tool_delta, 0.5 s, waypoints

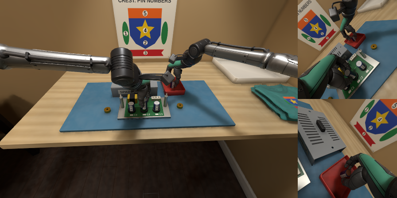R 122 344 539, 1 100 0, -47 1 88, 32, tips 14 23 125, 24 70 125, 6 70 125, -10 40 65, -21 39 59. L -18 318 359, 1 100 2, -23 2 -97, 17, tips 15 -30 124, 24 -63 125, 6 -61 125, -10 -43 56, -22 -42 51. Base. Head -3 33. Camera 394, 0 65 76, 100 -1 0

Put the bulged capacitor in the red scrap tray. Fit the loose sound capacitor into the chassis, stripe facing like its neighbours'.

Rt500500500i500499501m500500500r500500500l500500500 L500500507500500501485t501486496i498508498m500506498r500500500l500500500 B500500500
